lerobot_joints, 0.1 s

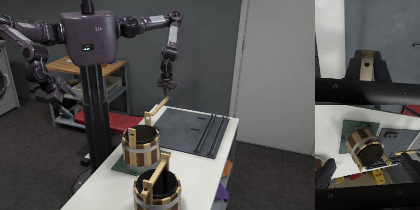R joints 117 41 -128 81 -57 55 73, 537 -185 1216, -19 53 -82, -86 32 40, 110. L joints 59 99 -92 129 -65 -18 71, 235 402 1015, -7 7 -100, 71 71 0, 19. Torso joints 924. Base. Camera 1727 -248 1778, -83 32 -45, 37 93 -1
{"right_j1.pos": 116.9, "right_j2.pos": 41.0, "right_j3.pos": -127.8, "right_j4.pos": 80.5, "right_j5.pos": -57.2, "right_j6.pos": 54.8, "right_j7.pos": 72.8, "right_grip.pos": 100, "left_j1.pos": 58.5, "left_j2.pos": 99.3, "left_j3.pos": -92.4, "left_j4.pos": 128.6, "left_j5.pos": -65.1, "left_j6.pos": -18.3, "left_j7.pos": 71.3, "left_grip.pos": 17, "t1.pos": 923.6, "forward.pos": 0.0, "left.pos": 0.0, "turn_left.pos": 0.0}

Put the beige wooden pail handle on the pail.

{"right_j1.pos": 116.9, "right_j2.pos": 41.1, "right_j3.pos": -127.7, "right_j4.pos": 80.7, "right_j5.pos": -57.2, "right_j6.pos": 54.8, "right_j7.pos": 72.8, "right_grip.pos": 100, "left_j1.pos": 61.9, "left_j2.pos": 93.4, "left_j3.pos": -87.1, "left_j4.pos": 128.9, "left_j5.pos": -74.5, "left_j6.pos": -15.5, "left_j7.pos": 80.0, "left_grip.pos": 0, "t1.pos": 923.6, "forward.pos": -0.1, "left.pos": 0.1, "turn_left.pos": 0.0}
